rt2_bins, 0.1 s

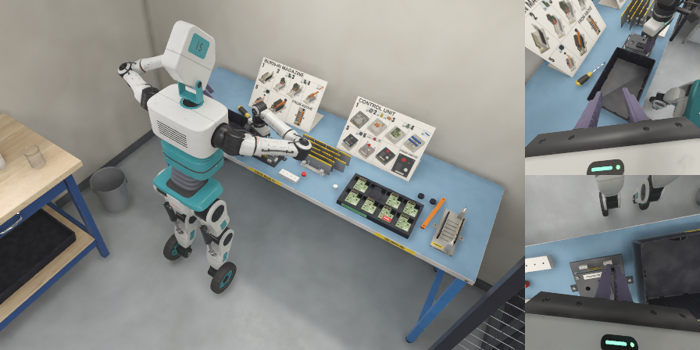R 352 -163 59, 0 -1 -100, 29 96 -1, 8. L 366 159 251, 33 -47 -82, -82 -57 0, 48. Base. Camera -896 -994 1505, 57 36 -74, 57 -82 4

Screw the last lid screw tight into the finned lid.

0 129 129 128 128 128 86 255 128 128 128 128 128 128 160 128 128 128
